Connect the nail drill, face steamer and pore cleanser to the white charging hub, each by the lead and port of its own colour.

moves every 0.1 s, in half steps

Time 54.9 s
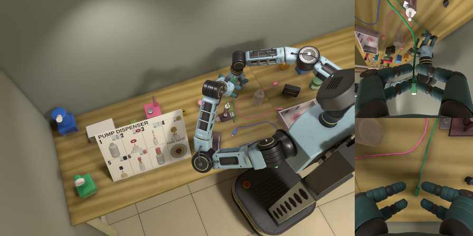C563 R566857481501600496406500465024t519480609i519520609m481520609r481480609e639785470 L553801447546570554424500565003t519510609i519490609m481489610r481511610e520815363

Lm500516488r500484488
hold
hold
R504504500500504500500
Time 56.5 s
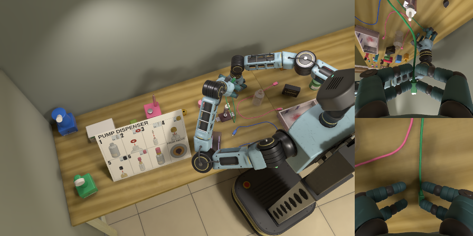C563 R566866482501600496401500487024t519480609i519520609m481518607r481480609e638792468 L553801447546570554424500565003t519510609i519490609m481489610r481511610e520815363

R485496494m500503502
R483478493 Lr500482484
R480454491m500502502 Lm500518484r500481484
R480442491m500500501
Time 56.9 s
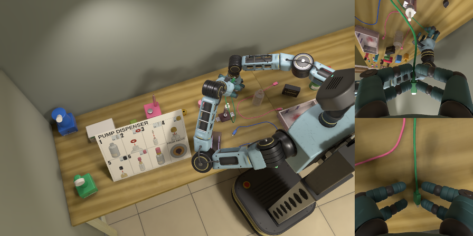C563 R562864482501600495401500487024t519480609i519520609m481521609r481480609e635792465 L553801447546570554424501565003t519510609i519490609m481489610r481511610e520815363

R482444490 Lm500519484
R490460493m500499500 Lr500481483
Lm500519483
Rm500500499
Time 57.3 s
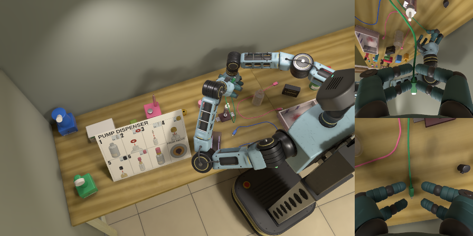C563 R560857480501600495401500487024t519480609i519520609m481520610r481480609e632789463 L553801447546570554424500565003t519510609i519490609m481489610r481511610e520815363

R503494499
Re497494497
Lm500519482r500481482
hold
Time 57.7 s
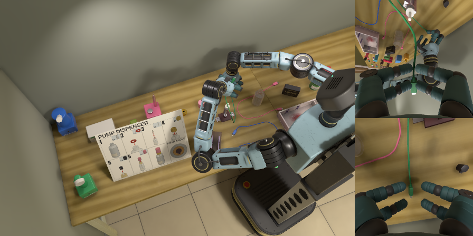C563 R559856481501600496401500487024t519480609i519520609m481520609r481480609e632788463 L553801447546570554424500565003t519510609i519490609m481489610r481511610e520815363

Lm500520482r500480482
hold
Lr500480481
L501500498499494502500
